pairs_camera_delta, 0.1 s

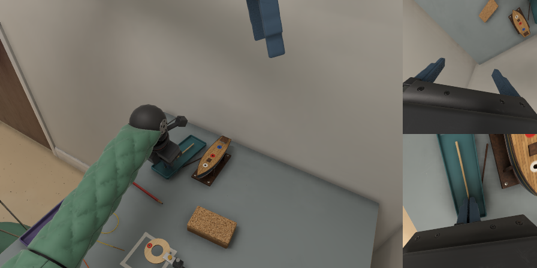R -99 88 842, 13 55 83, 80 44 -41, 2. L 97 -142 419, 29 84 46, 1 -48 88, 110. Camera 665, 4 -73 -68

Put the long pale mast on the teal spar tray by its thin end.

R: position x=+0 y=+0 z=+0 rotation rx=+0.0 ry=+0.0 rz=+0.0 grip=+16 | L: position x=+0 y=+0 z=+0
